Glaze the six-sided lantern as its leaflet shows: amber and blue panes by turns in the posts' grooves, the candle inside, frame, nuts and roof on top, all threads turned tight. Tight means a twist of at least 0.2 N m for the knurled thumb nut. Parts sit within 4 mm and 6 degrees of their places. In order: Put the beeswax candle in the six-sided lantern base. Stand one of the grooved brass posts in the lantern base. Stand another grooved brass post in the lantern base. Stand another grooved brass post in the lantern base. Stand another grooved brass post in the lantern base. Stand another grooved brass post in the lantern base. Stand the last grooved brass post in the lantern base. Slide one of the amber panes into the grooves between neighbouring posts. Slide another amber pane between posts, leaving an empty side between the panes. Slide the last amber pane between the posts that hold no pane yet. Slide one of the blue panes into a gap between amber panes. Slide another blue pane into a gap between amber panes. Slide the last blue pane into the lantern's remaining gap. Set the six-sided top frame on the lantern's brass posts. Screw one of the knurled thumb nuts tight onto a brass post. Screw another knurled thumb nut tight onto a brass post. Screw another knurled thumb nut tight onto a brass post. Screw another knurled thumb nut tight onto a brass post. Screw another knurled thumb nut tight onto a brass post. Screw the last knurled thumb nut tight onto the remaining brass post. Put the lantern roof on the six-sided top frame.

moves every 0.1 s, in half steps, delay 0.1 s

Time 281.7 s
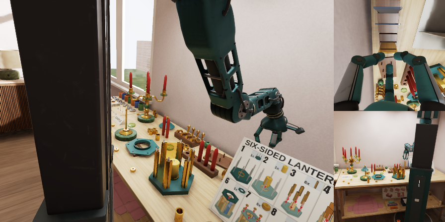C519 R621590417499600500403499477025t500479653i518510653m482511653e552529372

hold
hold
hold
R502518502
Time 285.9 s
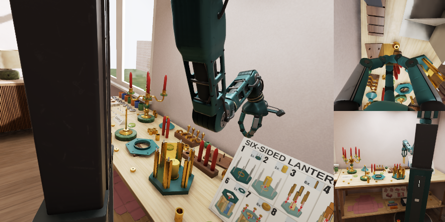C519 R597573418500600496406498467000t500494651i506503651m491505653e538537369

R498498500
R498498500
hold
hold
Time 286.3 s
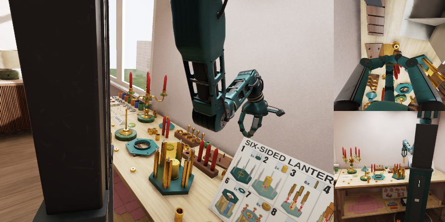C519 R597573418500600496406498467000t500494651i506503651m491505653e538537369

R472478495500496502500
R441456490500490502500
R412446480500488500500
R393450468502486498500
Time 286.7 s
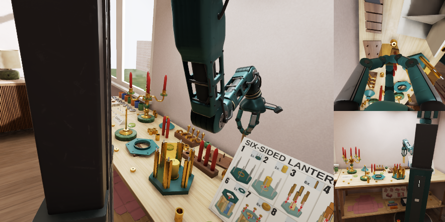C519 R589567417500600496407498463000t500494651i506503651m491505653e533540367

R379460462502484500500
R375472462502482502500
R375480464502480504500
R375484464502480504500
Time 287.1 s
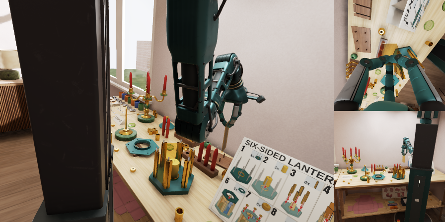C519 R564559409501600498412500452000t500494651i506503651m491505653e520545357

R376490468501480506500
R386500471501480508500
R423520481501486506500
R463536492504492504500
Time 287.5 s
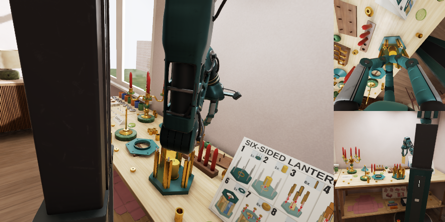C519 R539558403498600500420499440000t500494651i506503651m491505653e512547346

R488530499
hold
hold
hold
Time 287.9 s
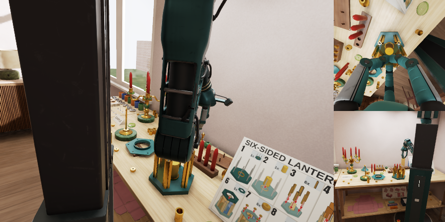C519 R537563402497600501421498438000t500494651i506503651m491505653e511547342

R498508500500498498500
R498518500500498496500
R498524498
R498524498
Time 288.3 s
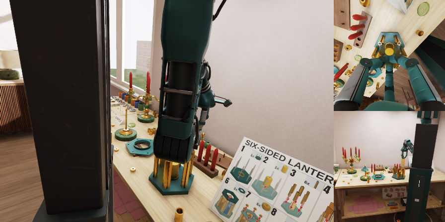C519 R536565402498600501422500437000t500494651i506503651m491505653e510547339

R500516500
hold
hold
hold
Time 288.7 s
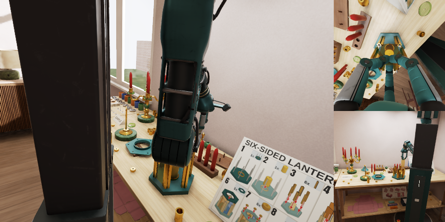C519 R536568402498600501422500437000t500494651i506503651m491505653e510547337

hold
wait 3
R502524500
R502550500
R500564498
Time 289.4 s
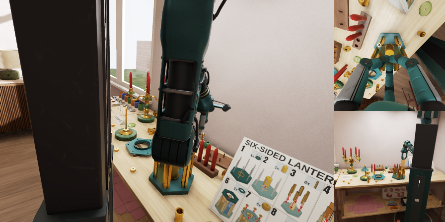C519 R537572402498600501422499438000t500494651i506503651m491505653e509547334

R500568498
R500568500
R500568500
R500564500
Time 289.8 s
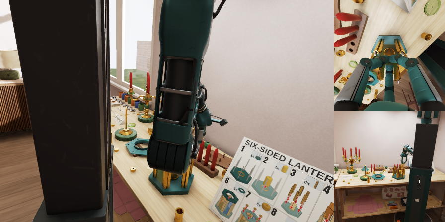C519 R537586402498600501422499438000t500494651i506503651m491505653e508546329

R500558500
R500542500
R500526500
hold
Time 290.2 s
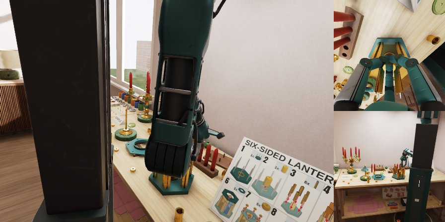C519 R537597402498600501422499438000t500494651i506503651m491505653e507546327

R500502500
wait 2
Rt500510494i487493491m515492491
Rt500499500i499500500m501500500
Ri501500500m499500500
Rt500499500i501501500m499501500
R500502500t500499499i502501499m499501499
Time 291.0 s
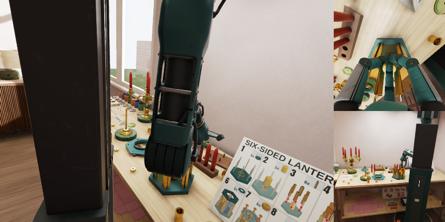C519 R537598402498600501422500438003t500491652i507504652m489507653e507546327

Rt500498499i502501499m499501499
Rt500490500i509505500m494504499
Rt500487501i511506501m492505500
Rt500491501i508505501m495503500
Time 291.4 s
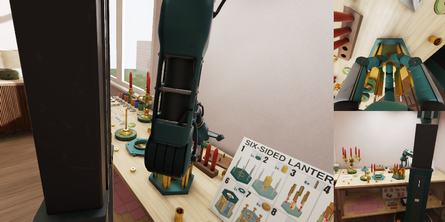C519 R537598402498600501422500438018t500483652i514508651m484509652e507546327

Rt500497501i503502501
hold
Rm501500500
hold
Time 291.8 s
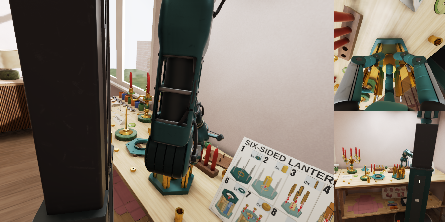C519 R537598402498600501422500438024t500479653i517510652m482510652e507546327

hold
R500474500
R504446500
R529434507500506496500
R561438516499512494500
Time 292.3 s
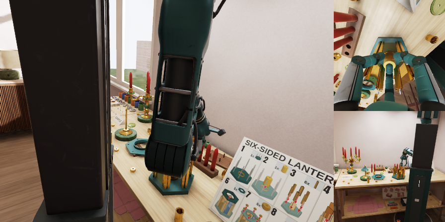C519 R539589403500600502421501439024t500480653i517510652m482510652e508546329

R590458531496514496500
R608480546494516497500
R615496555494516499500
R615502557496516500500
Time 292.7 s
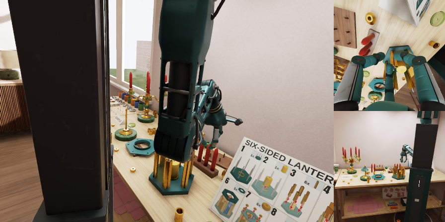C519 R560583411501600499415500448024t500480653i517510652m482510652e515547348

R616504551498514500500
R617506541500512500500
R621506519500514500500
R623508498500516500500
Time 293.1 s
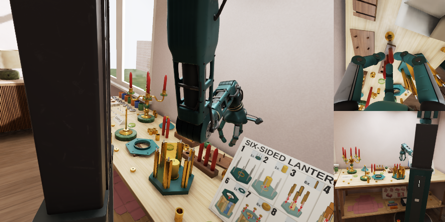C519 R586584420499600497410498457024t500480653i517510652m482510652e530542364

R623510477500516498500
R620510463502516498500
R619510455504516498500
R617508451502514498500
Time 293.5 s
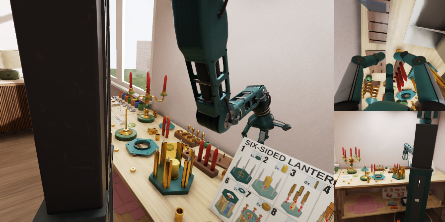C519 R612586413499600498405498468024t500480653i517510652m482510652e544535367

R613504452502514498500
R602504457504512496500
R567520470502508496500
R529534487500504498500
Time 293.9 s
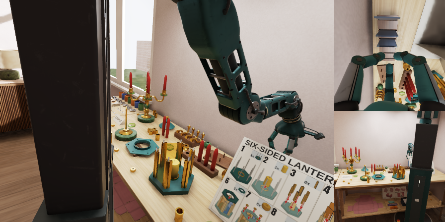C519 R632588404499600500403499476024t500480653i517510652m482510652e558528367

R506526497500502498500
R500510500
hold
hold
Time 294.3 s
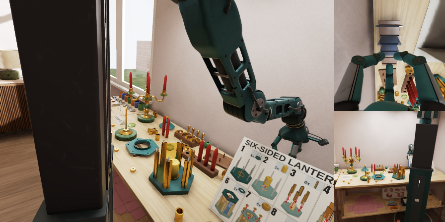C519 R633591404500600500403500477024t500480653i517510652m482510652e559527368

hold
hold
R500502502
hold
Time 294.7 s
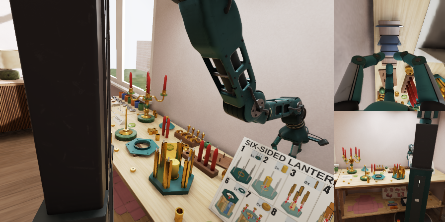C519 R633592404500600500403500477024t500480653i517510652m482510652e559527368

hold
hold
R500518498
R500536498
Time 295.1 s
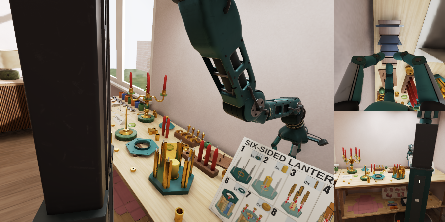C519 R633593404500600500403500477024t500480653i517510652m482510652e559527368

R500542500
R500536502
R500522502
R500508500
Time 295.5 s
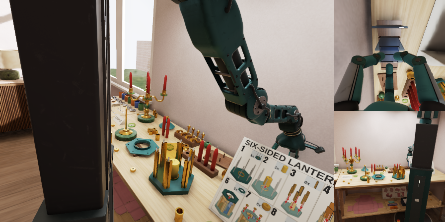C519 R633600404500600500403500477024t500480653i517510652m482510652e561525369

hold
hold
hold
Rt500503500i498499500m502499500
Rt500506500i496498500m504498500
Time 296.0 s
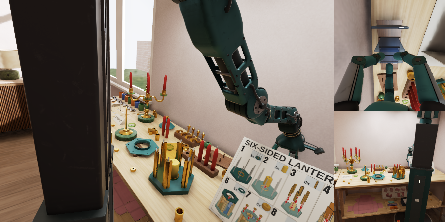C519 R633600404500600500403500477024t500480653i517510652m482510652e561525369

Ri496498500m504498500
Rt500506500i496497500m504497500
Rt500506500i496497500m504497500
Rt500506500i496497500m504497500
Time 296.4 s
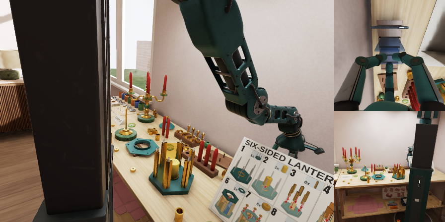C519 R633600404500600500403500477012t500487653i513507653m487508653e561525369

Rt500506500i495497500m505497500
Ri495497500m503499500
Rt500500499i495497500m500500499
Rt500503498i498499499m504498498
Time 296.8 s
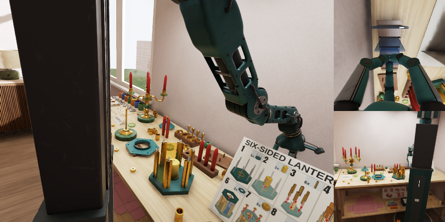C519 R633600404500600500403500477004t500492654i508505653m489506654e561525369

Rt500511494i489494493m514492492
Rt500519490i481489485m523486485
R500498500t500523486i475485479m528484479
R500490500
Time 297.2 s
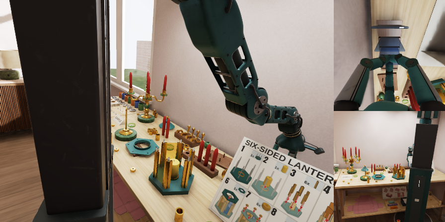C519 R633600404500600500403500477000t500494652i506504652m491505652e561525369

R500480500t500521487
R500474500
R500474500
R500474500
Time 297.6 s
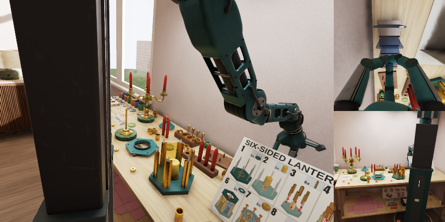C519 R633596404500600500403500477000t500494652i506503652m491505652e559526368

R500472500500502500500
R493466505502512504500
R487458513505524509500
R480456522507544511500
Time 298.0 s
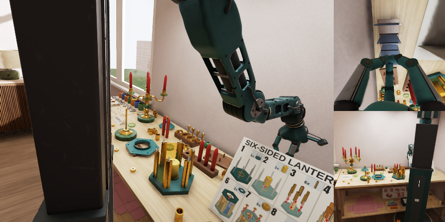C519 R632589405497600502401498486000t500494652i506503652m491505652e559527368

R475462528507560513500
R473470528507568513500
R475478526507572513500
R475486526505572511500
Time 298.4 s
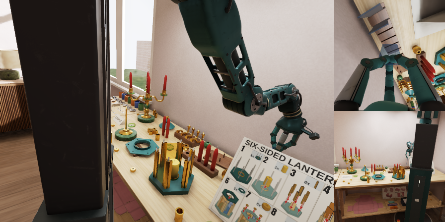C519 R626582411491599511406488533000t500494652i506503652m491505652e560523374

R476492524503572510500
R474498524501572508500
R476500524501572506500
R475500528501572506500
